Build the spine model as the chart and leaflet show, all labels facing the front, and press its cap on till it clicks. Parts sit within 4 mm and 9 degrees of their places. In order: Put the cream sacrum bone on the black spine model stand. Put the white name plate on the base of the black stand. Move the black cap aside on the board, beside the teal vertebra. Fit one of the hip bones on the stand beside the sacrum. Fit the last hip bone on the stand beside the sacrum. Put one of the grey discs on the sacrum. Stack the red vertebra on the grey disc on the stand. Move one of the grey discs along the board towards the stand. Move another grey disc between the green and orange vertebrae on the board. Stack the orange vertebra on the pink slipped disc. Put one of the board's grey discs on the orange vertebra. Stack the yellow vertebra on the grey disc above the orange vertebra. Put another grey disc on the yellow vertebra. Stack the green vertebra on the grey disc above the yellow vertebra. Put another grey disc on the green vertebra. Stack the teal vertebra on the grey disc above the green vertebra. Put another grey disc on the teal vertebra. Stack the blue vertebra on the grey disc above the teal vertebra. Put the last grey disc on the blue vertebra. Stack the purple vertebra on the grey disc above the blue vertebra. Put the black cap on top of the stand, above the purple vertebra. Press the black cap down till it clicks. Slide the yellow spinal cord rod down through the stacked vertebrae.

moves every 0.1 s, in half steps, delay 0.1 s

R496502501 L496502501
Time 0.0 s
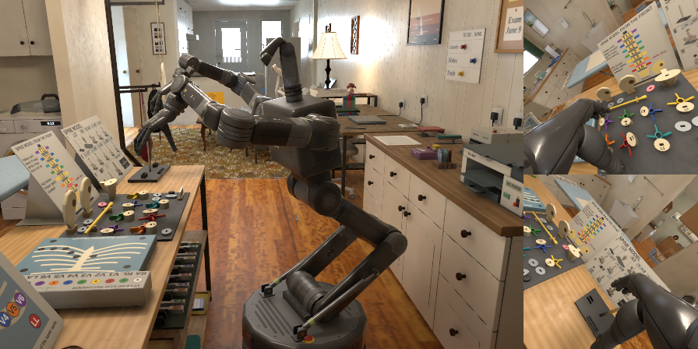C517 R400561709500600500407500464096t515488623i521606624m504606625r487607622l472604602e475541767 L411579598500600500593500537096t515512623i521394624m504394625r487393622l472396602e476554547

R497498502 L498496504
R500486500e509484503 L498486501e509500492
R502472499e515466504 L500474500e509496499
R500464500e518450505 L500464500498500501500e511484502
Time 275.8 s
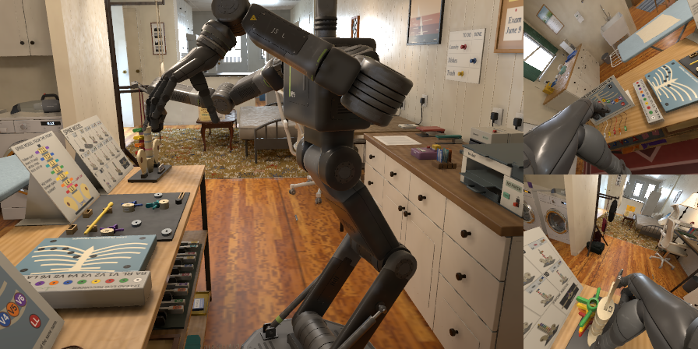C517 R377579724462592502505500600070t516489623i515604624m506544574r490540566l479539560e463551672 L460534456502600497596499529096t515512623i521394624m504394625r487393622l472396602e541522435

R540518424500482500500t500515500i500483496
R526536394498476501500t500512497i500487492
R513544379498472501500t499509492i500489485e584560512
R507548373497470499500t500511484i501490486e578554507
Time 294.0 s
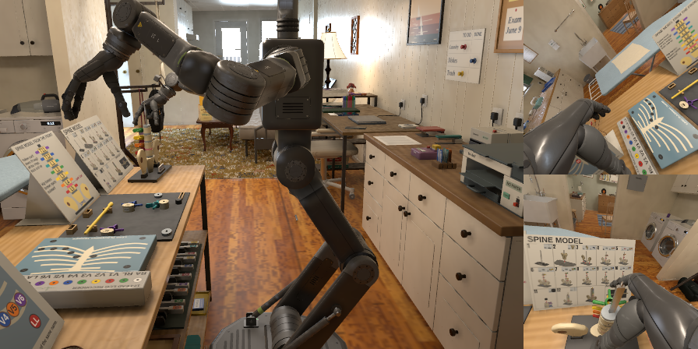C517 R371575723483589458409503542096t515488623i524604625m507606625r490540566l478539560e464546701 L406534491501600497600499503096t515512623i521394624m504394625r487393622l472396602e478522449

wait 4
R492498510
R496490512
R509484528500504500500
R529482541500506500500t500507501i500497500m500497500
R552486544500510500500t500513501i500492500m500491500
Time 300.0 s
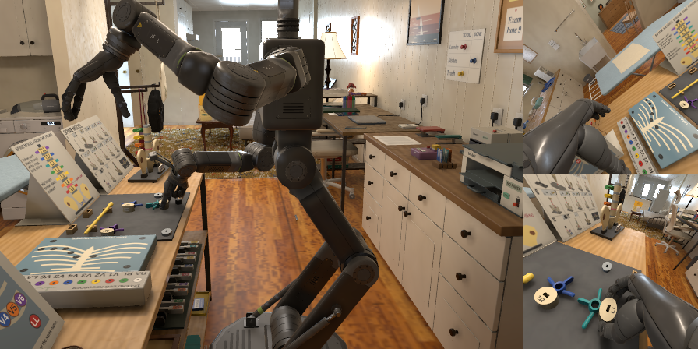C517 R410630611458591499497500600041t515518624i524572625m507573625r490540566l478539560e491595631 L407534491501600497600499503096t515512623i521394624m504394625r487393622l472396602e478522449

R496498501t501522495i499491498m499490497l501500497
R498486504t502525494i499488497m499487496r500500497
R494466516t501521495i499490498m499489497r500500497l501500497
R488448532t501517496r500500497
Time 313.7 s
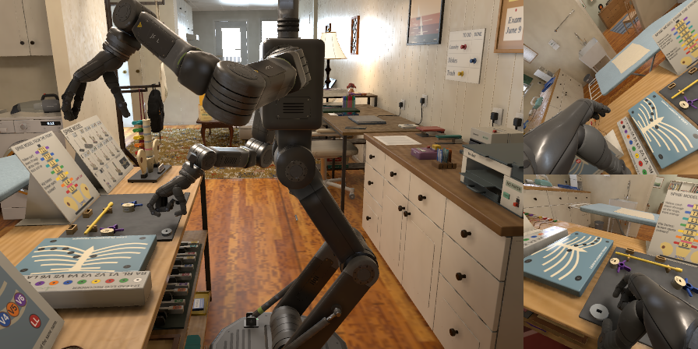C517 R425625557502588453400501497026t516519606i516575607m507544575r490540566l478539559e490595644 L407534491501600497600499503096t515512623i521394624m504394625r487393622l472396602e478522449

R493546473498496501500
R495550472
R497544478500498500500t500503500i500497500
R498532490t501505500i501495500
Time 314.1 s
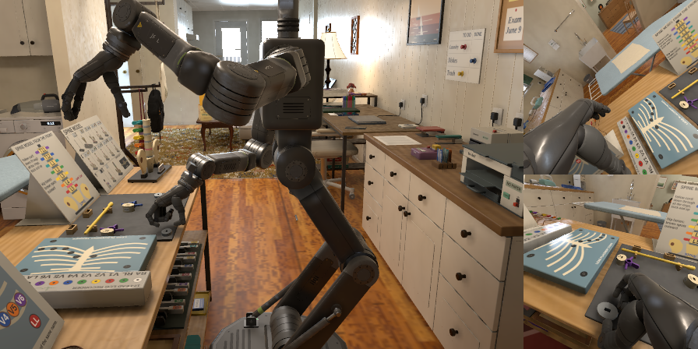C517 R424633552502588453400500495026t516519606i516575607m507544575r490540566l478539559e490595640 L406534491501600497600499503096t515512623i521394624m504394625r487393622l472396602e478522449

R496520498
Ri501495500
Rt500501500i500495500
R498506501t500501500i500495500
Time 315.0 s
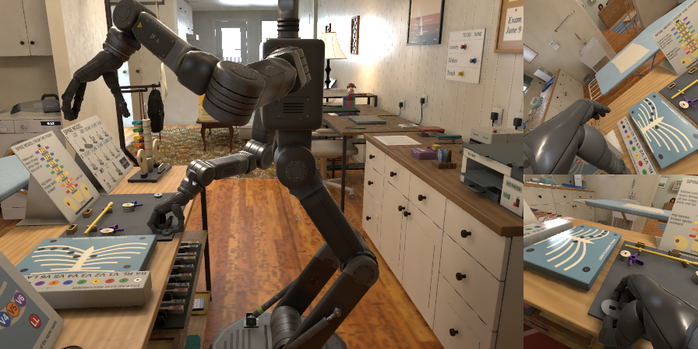C517 R424636551502588453400500495016t517524606i517566608m507544574r490540566l478539559e490595639 L407534491501600497600499503096t515512623i521394624m504394625r487393622l472396602e478522449

R496488505t500503499m500500497r500500497
R490474524t500501500i501496499m500500497r500500497l500500498
R482462551i500496499m500500497l500500498e513500554
R472452583m500500497r500501498l500501498e509494579
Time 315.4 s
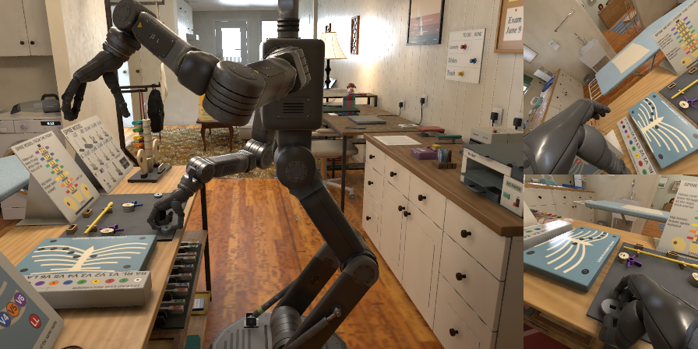C517 R423631555502588453400500495015t517526606i518566608m507544570r490540562l479539556e489595644 L407534490501600497600499503096t515512623i521394624m504394625r487393622l472396602e478522449

R466450602500502500500e511486592
R463448611t500502499i501495498m500500498r500501498l500501499e511478600
R464448613t500503499i501494498m500500498l500501498e509472601
R464450613500502500500m500500497r499501498e510466602
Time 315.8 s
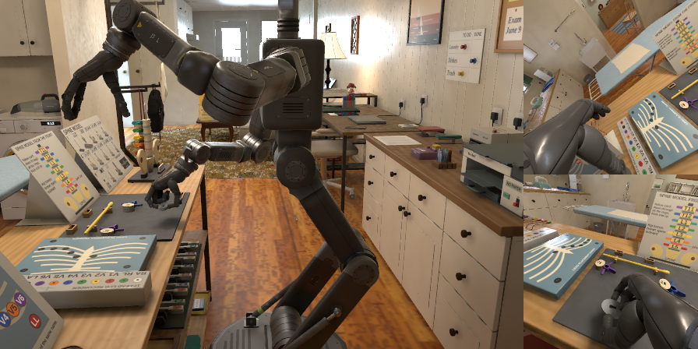C517 R416619576501588453400499496015t518526607i517566608m507544567r490541560l479540554e485590663 L406534491501600497600499503096t515512623i521394624m504394625r487393622l472396602e478522449

R464450613t500504498i501493497r499501498l500501498e514458600
R462450614t499505498m500501498e516450601
R462450614499502498500t499503499i501495498m500501498r500501498e518442600
R462452614t499501499i500496499m500501500r500501499
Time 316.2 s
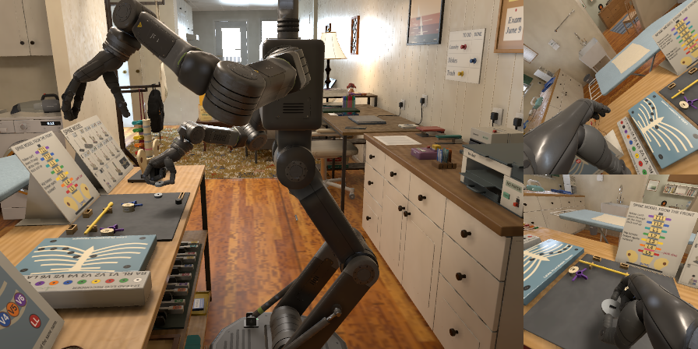C517 R409607600500588452400499498015t517526607i517566608m507544564r490542557l478542552e483580682 L407534491501600497600499503096t515512623i521394624m504394625r487393622l472396602e478522449

R462450614502502499500i501496499m500500502r500500501l500499501
R462450614502502499500
R459448616500504500500i501496498m500499502l501499502
R460450618
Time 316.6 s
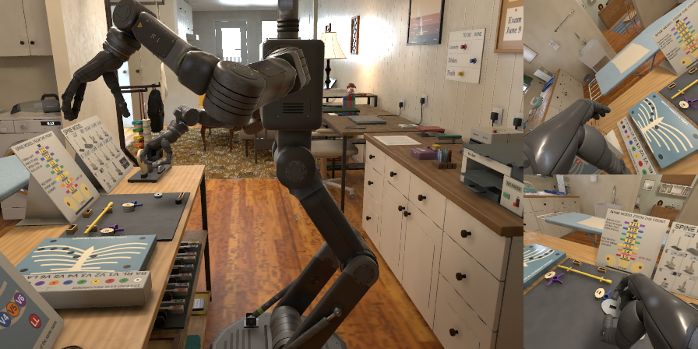C517 R402595625500588453400500500015t517526606i518566608m507545565r490542558l478541553e483565697 L407534491501600497600499503096t515512623i521394624m504394625r487393622l472396602e478522449

R459450616500504500500
R457448617500504500500
R457448620500504500500
R457450620500506500500
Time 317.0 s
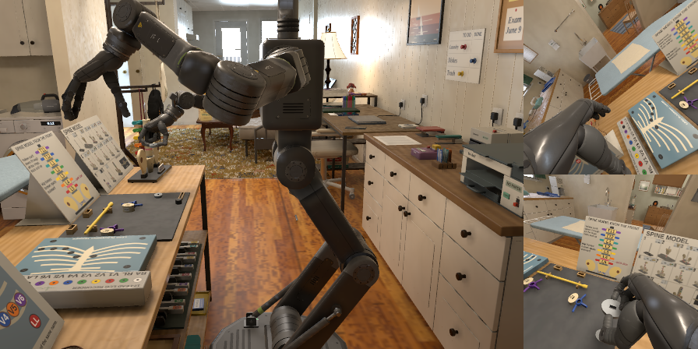C517 R395584649499588453400500501015t517526606i518566608m507544566r490542559l479540553e484552706 L407534491501600497600499503096t515512623i521394624m504394625r487393622l472396602e478522449

R456448623
R457448620m500500501r500500501
R458448622500506500500
R458448622t500502499i500495498m500501500
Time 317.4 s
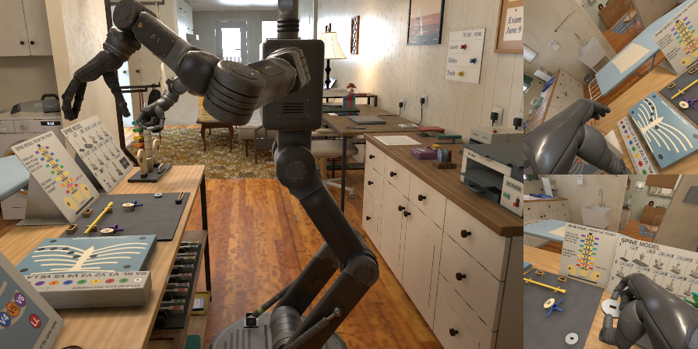C517 R387572673498588453400500503015t517526606i518566608m507544566r490542559l479540554e481545709 L407534491501600497600499503096t515512623i521394624m504394625r487393622l472396602e478522449

R458450622t500503499m500500498r500500499l500501499
R460452621501504502500i501494498r500501498l500501498
R460452621t500504498i501493497m500500497r500501497
R463458608500504500500t500505498
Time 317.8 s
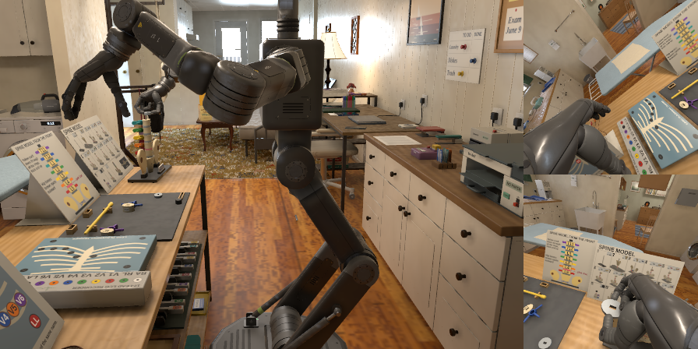C517 R379559700497588453400499505015t517526607i517566608m507544565r490543558l478541552e471540707 L406534491501600496600499503096t515512623i521394624m504394625r487393622l472396602e478522449

R467466593500504500500
R473476570500504500500l500500499
R478486549
R484496530
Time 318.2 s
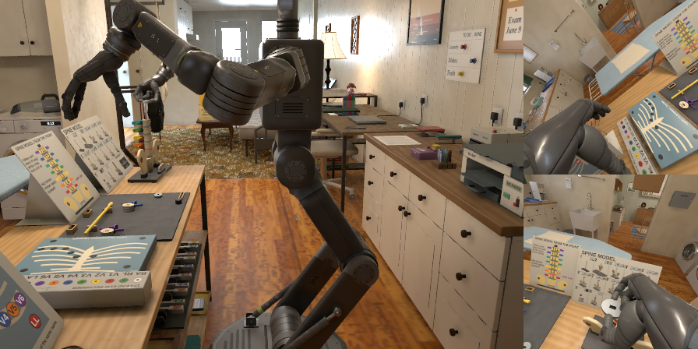C517 R375552714497588452400500506015t517526607i517566608m507545563r490543556l478541551e461533703 L406534491501600496600499503096t515512623i521394624m504394625r487393622l472396602e478522449

R488502521t500503499i501494498
Rt500501499i501496498m500500501l501500501
Rm500500502r500500501l501500502
Rr500499502
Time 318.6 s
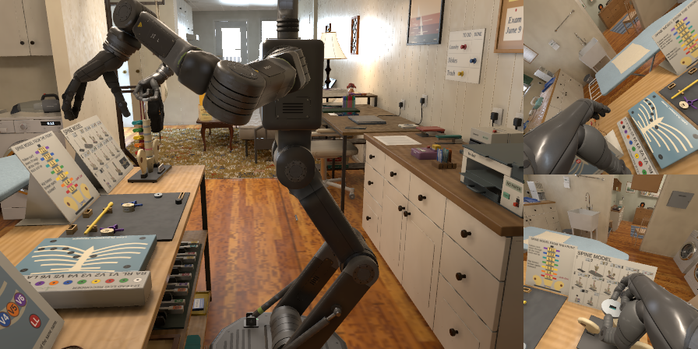C517 R375552715496588453400500507015t517526607i517566608m507545564r490543556l478541551e460532703 L407534491501600496600499503096t515512623i521394624m504394625r487393622l472396602e478522449

Rm500500502r500499502l500499502
B500499500
B500491500
B500478501
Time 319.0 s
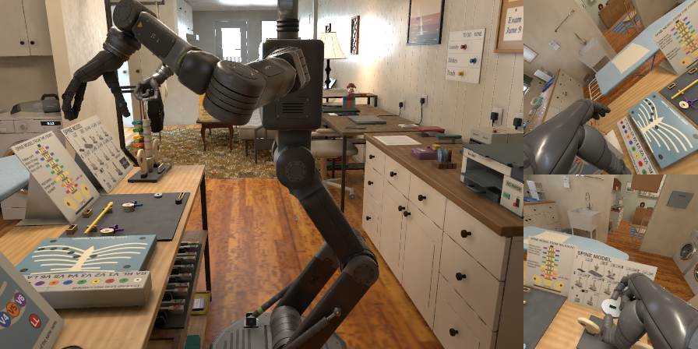C517 R375551716496588453400500507015t517526606i518566608m507544566r490542559l478540553e460532704 L406534491501600497600499503096t515512623i521394624m504394625r487393622l472396602e478522450

R490506517 B500466501
B500461501
B501465501
B501478501
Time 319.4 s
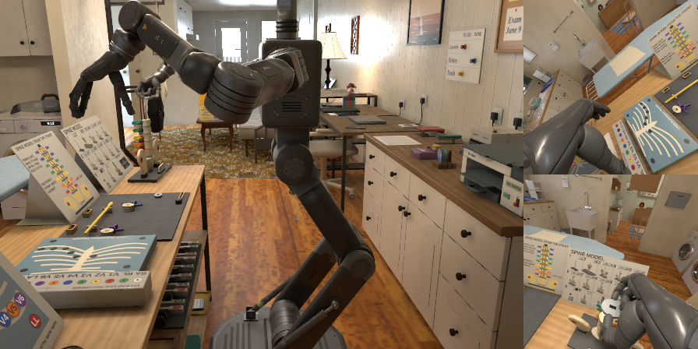C517 R374552731497588453400500507015t517526606i518566608m507544566r490542559l478540553e458532719 L406534507501600496600499503096t515512623i521394624m504394625r487393622l472396602e478522465

hold
hold
hold
R493506507
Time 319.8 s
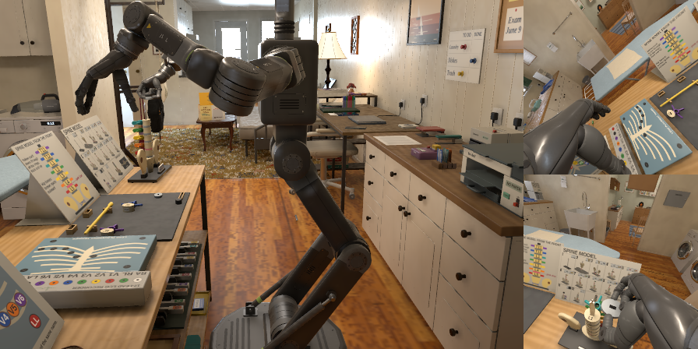C517 R373551732496588453400499506015t517526606i518566608m507544566r490542559l478540553e459532721 L406534508501600497600499504096t515512623i521394624m504394625r487393622l472396602e479522466

hold
hold
hold
hold
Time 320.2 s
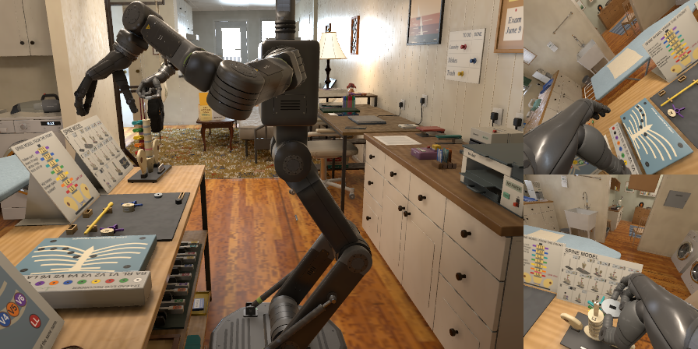C517 R373552734497588453400500506015t517526606i518566608m507544566r490542559l478540553e458532721 L406534510501600496600499503096t515512623i521394624m504394625r487393622l472396602e478522467

hold
hold
L496504498500500500500
R490504510
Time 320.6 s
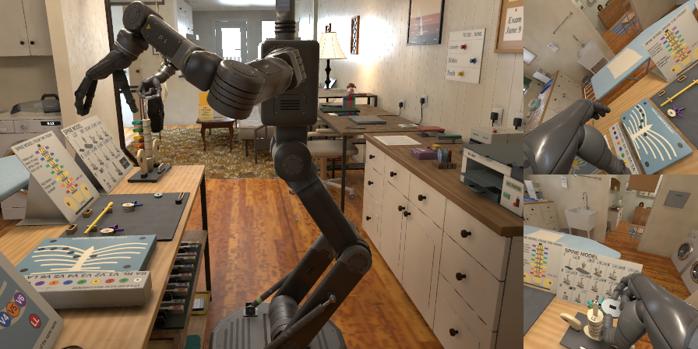C517 R374551733497588453400500506015t517526606i518566608m507544566r490542559l478540553e458532721 L406534509501600497600499503096t515512623i521394624m504394625r487393622l472396602e478522467

hold
hold
hold
R490504502
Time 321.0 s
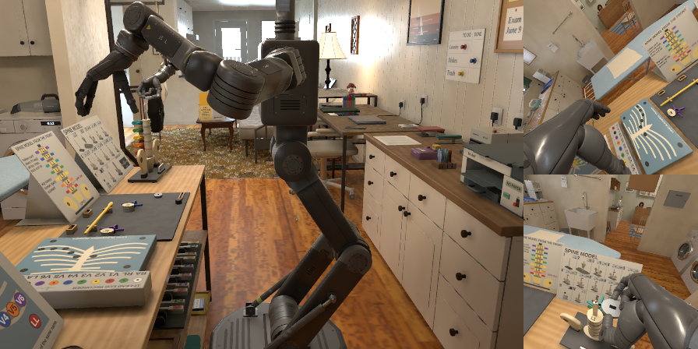C517 R373551733497588453400500506015t517526606i518566608m507544566r490542559l478540553e458532721 L406534509501600496600499503096t515512623i521394624m504394625r487393622l472396602e478522467

R487506495
R482508481
R478508469
R478508469
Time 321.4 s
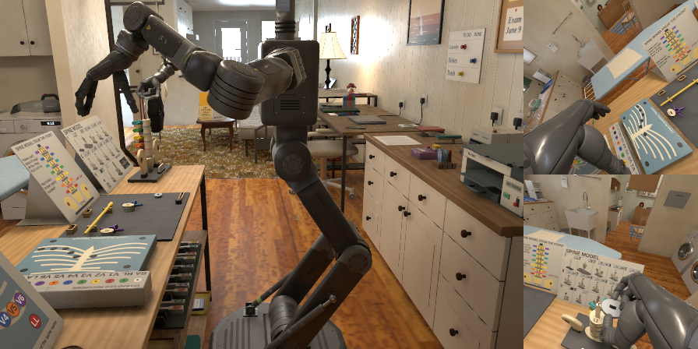C517 R372552729497588453400500506015t517526606i518566608m507544566r490542559l478540553e459534721 L406534509501600496600499503096t515512623i521394624m504394625r487393622l472396602e478522467

R482508478498502501500
R487506492
R488504501 L494500499
R490510507
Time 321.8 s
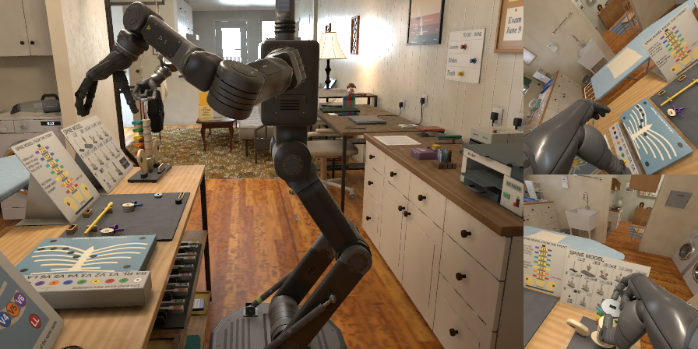C517 R371552724496588453400499507015t517526606i518566608m507544566r490542559l478540553e459536721 L406534509501600496600499503096t515512623i521394624m504394625r487393622l472396602e478522467

R490518507
R492526506
R492530506
R491524508500502500500
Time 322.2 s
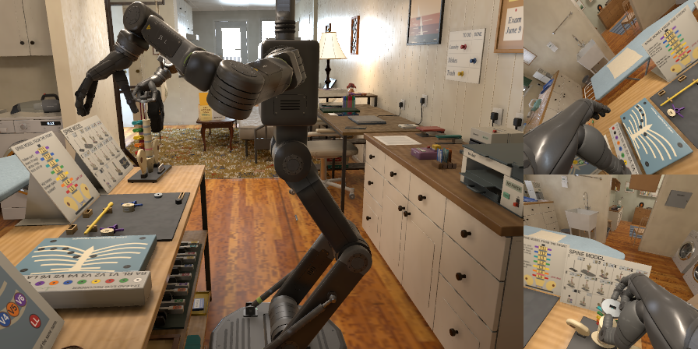C517 R371557724496588453400499507015t517526606i518566608m507544566r490542559l478540553e460538721 L406534509501600496600499503096t515512623i521394624m504394625r487393622l472396602e478522467

R491516508
hold
hold
hold
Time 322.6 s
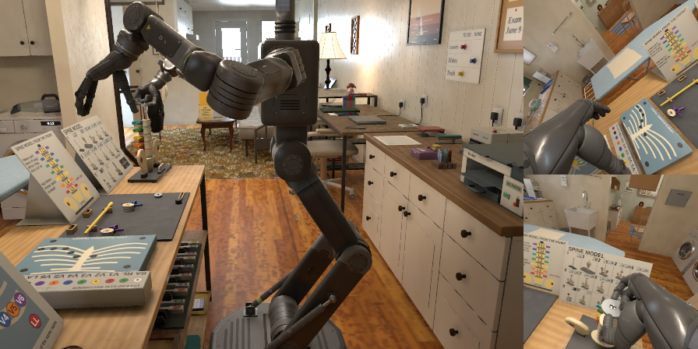C517 R370558724496588453400499507015t517526606i518566608m507544566r490542559l478540553e460538721 L406534509501600496600499503096t515512623i521394624m504394625r487393622l472396602e478522467

hold
hold
R492502506
hold
hold
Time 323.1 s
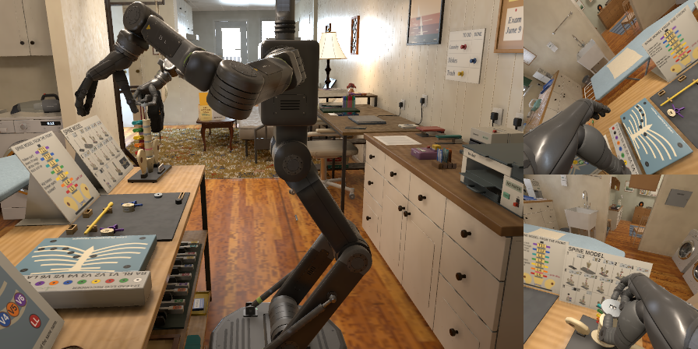C517 R370558724496588453400499507015t517526606i518566608m507544566r490542559l478540553e460538721 L406534509501600496600499503096t515512623i521394624m504394625r487393622l472396602e478522467

hold
R492510506
R493520505
R493544505
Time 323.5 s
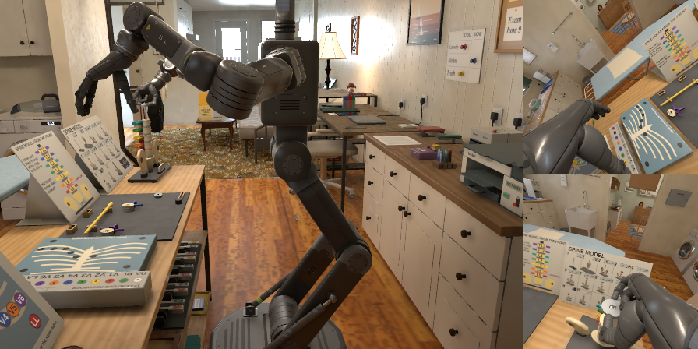C517 R371559723496588453400499507015t517526606i518567607m507544566r490542559l478540553e461539721 L406534509501600496600499503096t515512623i521394624m504394625r487393622l472396602e478522467

R492564506i500495499
R492566506t500502500i500494498
R493556507i501493498m500500499r500501499l500501499
R493538507t500503499m500500498r500501498l500501498
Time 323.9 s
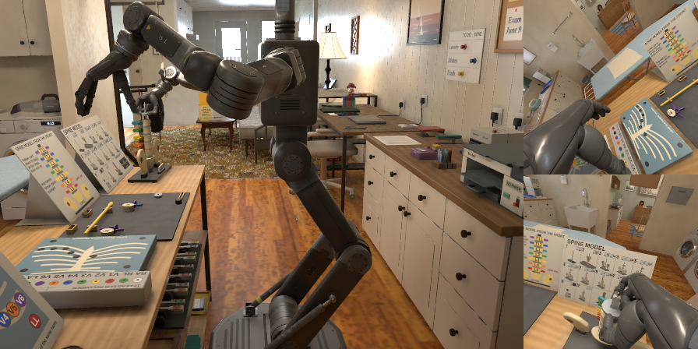C517 R371571723496588453400499507015t517526607i517567608m507545565r490542558l478541553e462543720 L406534509501600496600499503096t515512623i521394624m504394625r487393622l472396602e478522467

R493522507t500504498i501492497
R493512507m500500498r500501498
hold
hold
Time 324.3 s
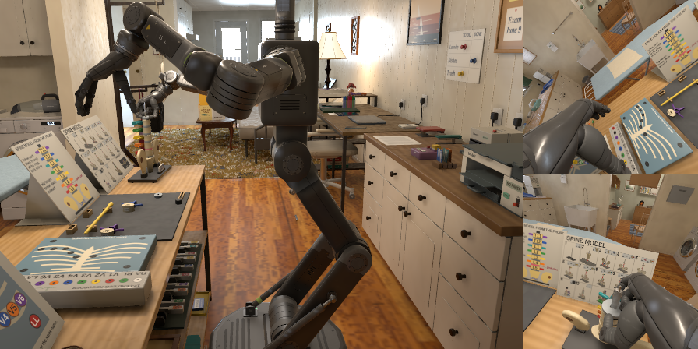C517 R371572723496588453400499507014t517526606i517567608m507545563r490543556l478541551e462544720 L406534509501600496600499503096t515512623i521394624m504394625r487393622l472396602e478522467

hold
Rt500502499i500496498
R492506506t500501500i500499500
Rt500499500i500501500
Rt500498500i500502500
Rt500497501i500502500
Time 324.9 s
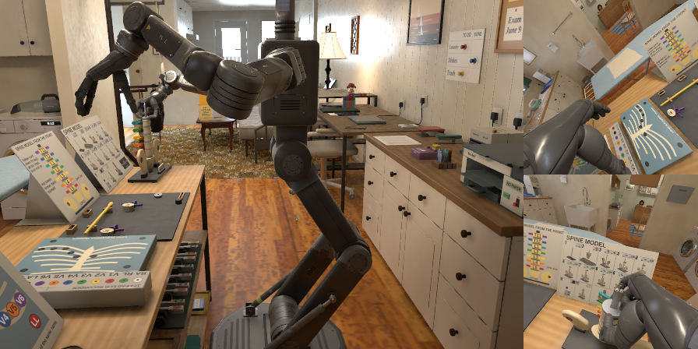C517 R371572723496588453400499507016t517526606i517568608m507545563r490543556l478541551e462544720 L406534509501600496600499503096t515512623i521394624m504394625r487393622l472396602e478522467

Rt500496500i500502500
R493504507t499494500i499507500m500499504r500498503l500500502
Ri499506500m500500506r500499503l501497503
Rm500500507r500498506l501498505
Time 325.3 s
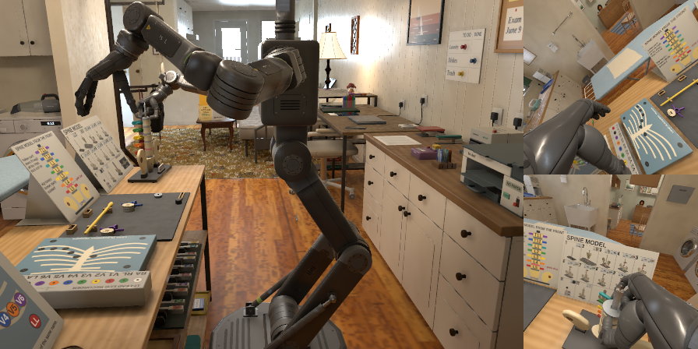C517 R371572723496588453400499507023t517520607i517573608m507544565r490542558l478541552e463544720 L406534509501600496600499503096t515512623i521394624m504394625r487393622l472396602e478522467

Rm500500506l500499503
R491504508m500499505r500500504l500500502
R491502508r500500502l500500502
R491494508r500500502l501499502
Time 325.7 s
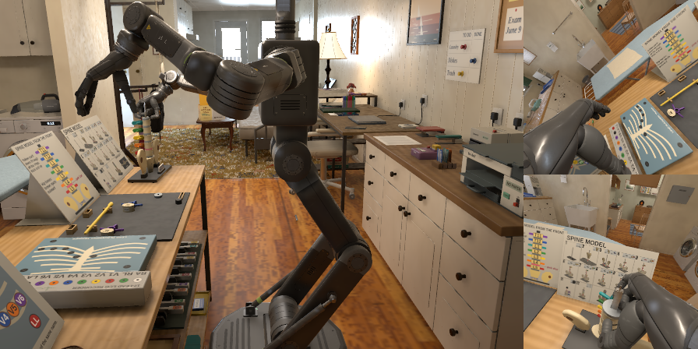C517 R371572723496588453400499507026t516519606i516575608m507543573r490541563l478539557e462544720 L406534509501600496600499503096t515512623i521394624m504394625r487393622l472396602e478522467

R490484507r500500502l501500502
R490480507r500500502l501500502
R491484508r500499501
R491492508r500499501l500500501
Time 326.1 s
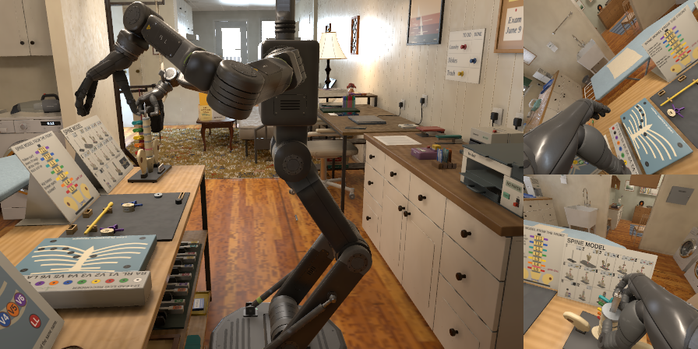C517 R371568723496588453400499507026t516519606i516575608m507543574r490541565l479539559e462542720 L406534509501600496600499503096t515512623i521394624m504394625r487393622l472396602e478522467

hold
R492504506
hold
hold
Rt500499501i500501501m500500501
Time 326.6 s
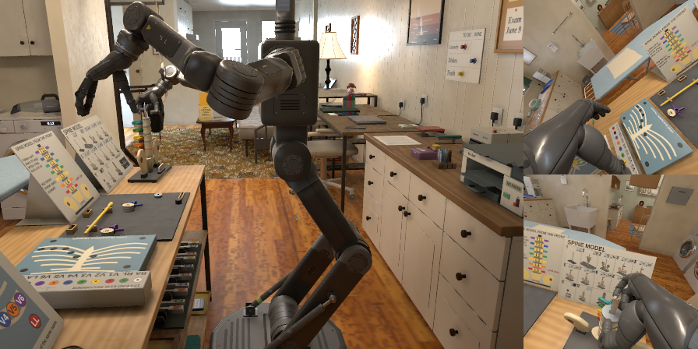C517 R371567723496588453400499507026t516519606i516575608m507543574r490540566l479539560e462542720 L406534509501600496600499503096t515512623i521394624m504394625r487393622l472396602e478522467

Rt501495508i500507510m499501512
Rt503486515i501519516m498510532
Rt499476516i505525514m498539547
Rt499475509i507521506m499559539
Rt498484502m499554522
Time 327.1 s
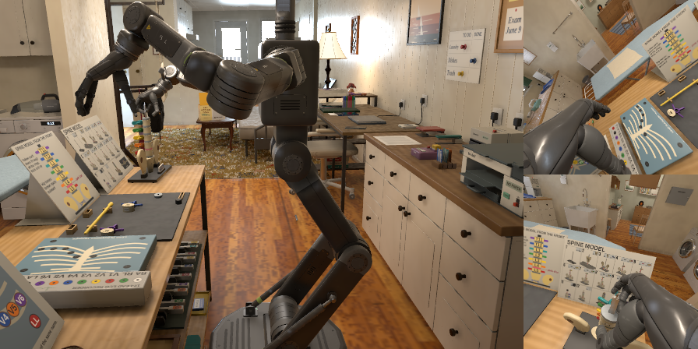C517 R371567724496588453400499508078t516495625i520602625m504574622r490540566l479539560e462542720 L406534510501600496600499503096t515512623i521394624m504394625r487393622l472396602e478522467

Rt499492499i504504500m502531504
Rm502511499
hold
R492502510
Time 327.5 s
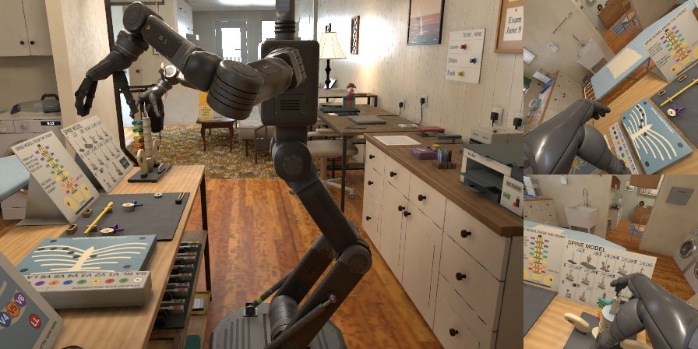C517 R371567723496588453400499507096t516488623i524605625m506605625r490540566l479539560e462542720 L406534509501600496600499503096t515512623i521394624m504394625r487393622l472396602e478522467

R492494510
R492476513
R491452518
R491440516t500509502i500494501m500494500
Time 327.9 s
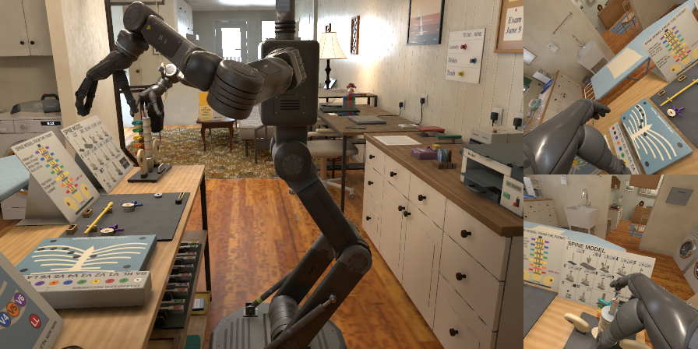C517 R371563724496588453400499507096t515487623i524604625m506606625r490540566l479539560e461539721 L406534509501600496600499503096t515512623i521394624m504394625r487393622l472396602e478522467

R490446502t500515502i500489501m500488500
R488456469t500514501i500490500m500488500
R485464430m500488500e551498531
R487476397t500505500i500494499m500488500
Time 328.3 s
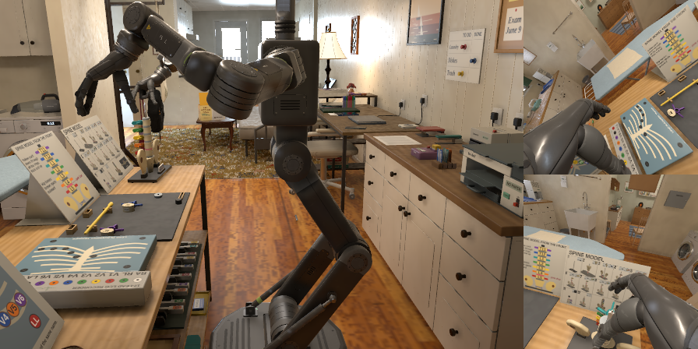C517 R370551720496588453400499508078t515501624i524593626m506594625r490540566l479539560e460537721 L406534509501600496600499503096t515512623i521394624m504394625r487393622l472396602e478522467

R490492380499502498500t500501499i500489500m500488500
R494514375t499501498i500489500m500495500
R498536377t499506499i500496500m500496500
R501556385t500499500m500499500
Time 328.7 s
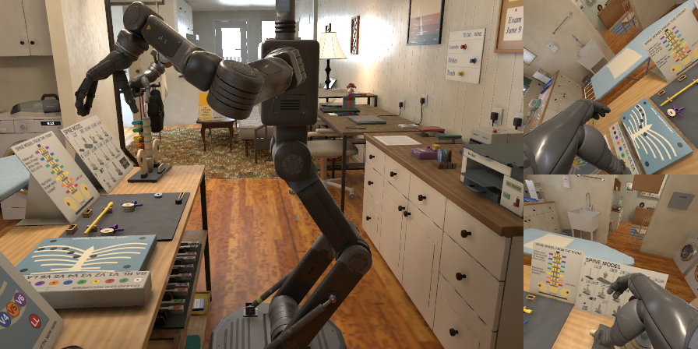C517 R370551690496589454400500508062t515506625i524582626m506583625r490540566l479539560e461542720 L406534509501600496600499503096t515512623i521394624m504394625r487393622l472396602e478522467

R504568393497502499500t500504500i500498500m500495500r500500499l500500499
R506578401t500502500i500498500m500499500r499500500l500501500
R508586402
R508588407500502500500t500504500r500500501l500500501
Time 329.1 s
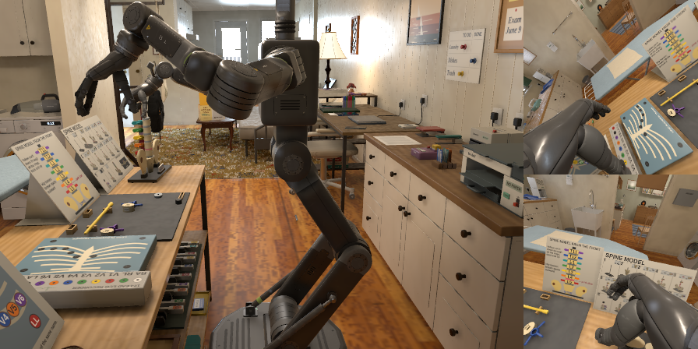C517 R373567667496588453400500509057t515509624i524581626m506580625r490540566l479539559e462552716 L406534509501600496600499503096t515512623i521394624m504394625r487393622l472396602e478522467

R509590408i500498500m500499500r501500500l501500500
R508592407t500502500i500500499m501500500
R507590408498502501500t500503500i500499500m500499500
R508590407t500501500i500501500m500501500
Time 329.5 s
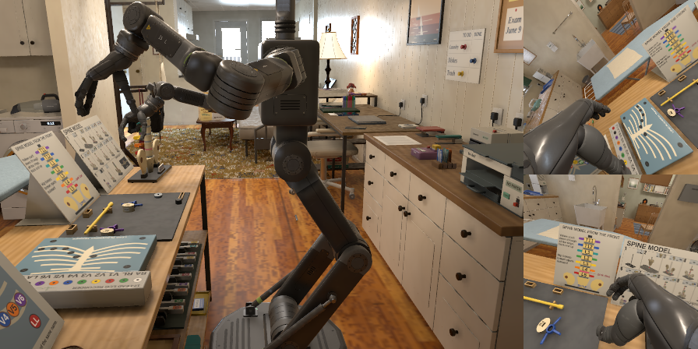C517 R376583650496588453400500510054t515512625i524580625m507580625r491540566l479539559e463563707 L406534509501600496600499503096t515512623i521394624m504394625r487393622l472396602e478522467

R509590408500502500500r499500500
R510592405
R510592405500502500500e522550455
R509586411500502500500
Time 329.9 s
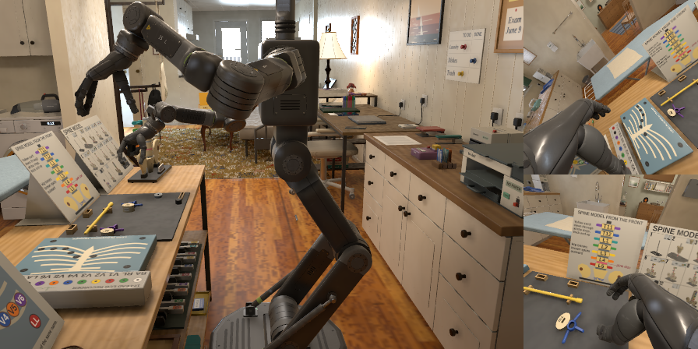C517 R379602629495588453401500511053t515513625i524581625m506581625r490540566l479539559e463574695 L406534509501600496600499503096t515512623i521394624m504394625r487393622l472396602e478522467

R508578424
R504560443
R501542460500502500500
R500530476
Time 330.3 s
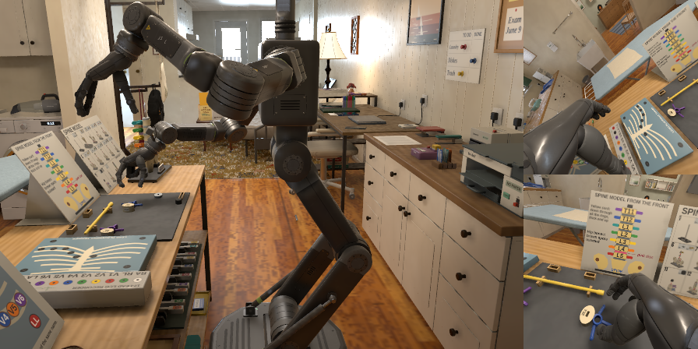C517 R381615614495588453401500512053t515513625i524581625m506581625r490540566l479539559e464580684 L406534509501600496600499503096t515512623i521394624m504394625r487393622l472396602e478522467

R498518490
R497510495
hold
R496506501
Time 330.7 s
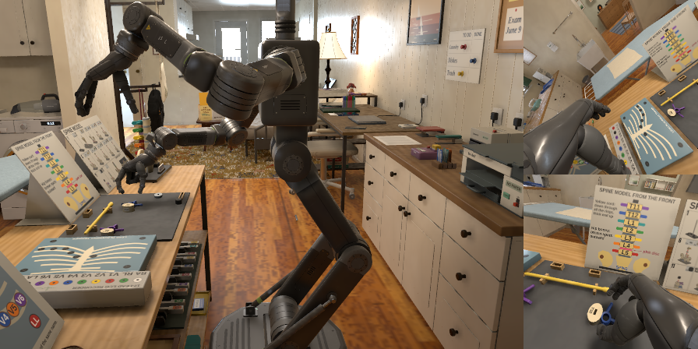C517 R382618611494588453401500513053t515513625i524581625m506581625r490540566l479539559e464581682 L406534509501600496600499503096t515512623i521394624m504394625r487393622l472396602e478522467

hold
hold
R494510499
R494518492
R491534477
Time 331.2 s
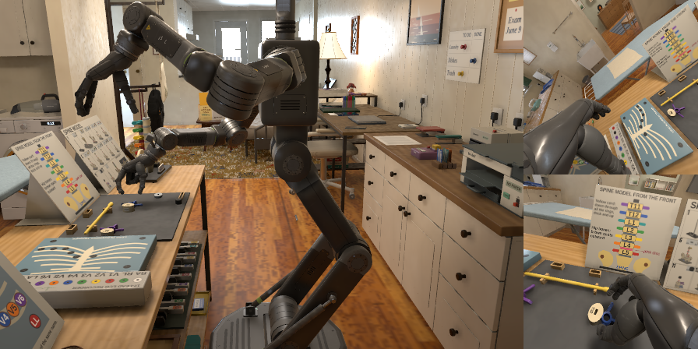C517 R381619611494588453401500513053t515513625i524581625m506581625r490540566l479539559e464582681 L406534509501600496600499503096t515512623i521394624m504394625r487393622l472396602e478522467

R489546466500502500500
R489550471
R493546486t500503500i500497500m500497500
R495536496t500505500i500495500m500495500
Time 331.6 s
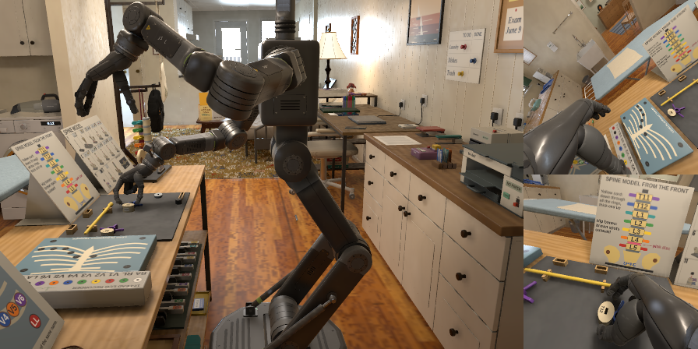C517 R380627605494588453401500514053t515513625i524580625m506581625r490540566l479539559e464584675 L406534509501600496600499503096t515512623i521394624m504394625r487393622l472396602e478522467

R496522501i500495500m500495500
R496514501t500505500i500495500m500495500
Rt500504500i500495500m500495500
Rt500504500i500495500m500495500
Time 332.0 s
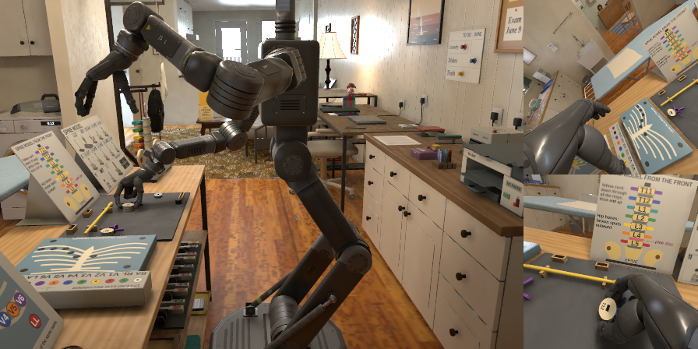C517 R380630605494588453401500514039t515519625i524573625m506573625r490540566l479539559e464584674 L406534509501600496600499503096t515512623i521394624m504394625r487393622l472396602e478522467

Rt500504500i500495500m500495500
Rt500502500i500499500m500499500
Rt500509498i500497499m500497499r500500499l500500499
R496504501t501516497i499494499m500495498r500500497l500500497
R496500501t502524493i499489497m500490496
